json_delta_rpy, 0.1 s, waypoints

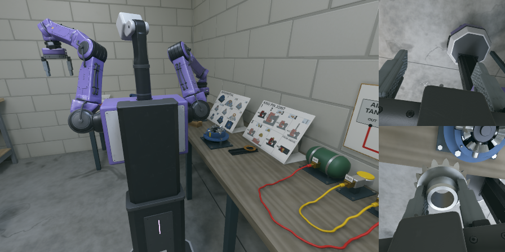R 418 -401 252, 0 0 -100, -94 -33 0, 43. L 415 395 484, 0 0 -100, 0 -100 0, 94. Base. Camera -763 51 556, 90 -28 -34, -30 -95 -1

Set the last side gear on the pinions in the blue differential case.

{"right": {"position": {"x": 1.0, "y": 0.9, "z": 1.1}, "rotation": {"roll": 0.0, "pitch": 0.1, "yaw": 0.0}, "grip": 0.35}, "left": {"position": {"x": 1.2, "y": -0.1, "z": -0.8}, "rotation": {"roll": 0.0, "pitch": 0.1, "yaw": 0.0}}, "base": {"forward": -17.5, "left": 0.0, "turn_left": 0.0}}
